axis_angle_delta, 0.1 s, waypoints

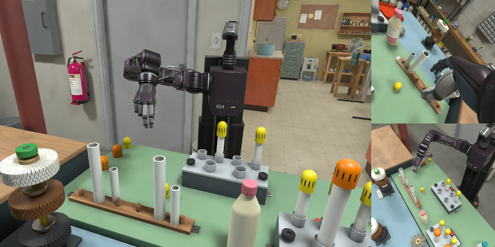R 554 -283 1162, 1 2 -100, 100 4 1, 53, tips 13 6 104, 20 72 105, 5 73 105, -8 34 55, -18 33 50. Base. Camera 1281 -122 1451, -93 -6 -37, -8 100 3

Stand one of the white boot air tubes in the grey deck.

position: 2.7 -5.4 -1.1; rotation: -0.05 0.01 -1.00 8.6; gripper: 5.3; thumb: 0.0 0.0 0.0; index: 0.1 0.2 0.0; middle: 0.0 0.0 0.0; ring: 0.0 0.0 0.0; little: 0.0 0.0 0.0
base: 0.0 0.0 0.0
